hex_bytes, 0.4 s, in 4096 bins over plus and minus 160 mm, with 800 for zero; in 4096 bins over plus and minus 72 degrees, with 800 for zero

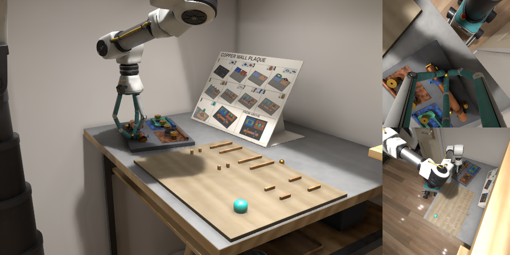R -195 378 1144, 0 100 0, -75 0 66, 8, tips 0 -10 198, 9 6 198, -9 5 198. Base. Camera 406, 0 29 96, 100 1 0

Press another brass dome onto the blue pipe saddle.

8068047C5800800800FA18008008008008008008008008007FC801800
